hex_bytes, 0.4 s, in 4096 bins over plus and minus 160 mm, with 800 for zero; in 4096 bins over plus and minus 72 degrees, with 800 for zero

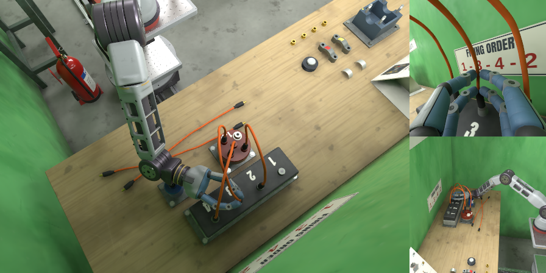R 72 757 98, 90 -12 -41, -39 17 -91, 3, tips 18 -8 148, 18 11 148, -18 10 148, -18 -7 149. Base. Camera 926, -2 94 34, 100 2 0

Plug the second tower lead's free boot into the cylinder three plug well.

75280D7EB800800800FFF8018777428007996D780079D6CB8008536CB800800800
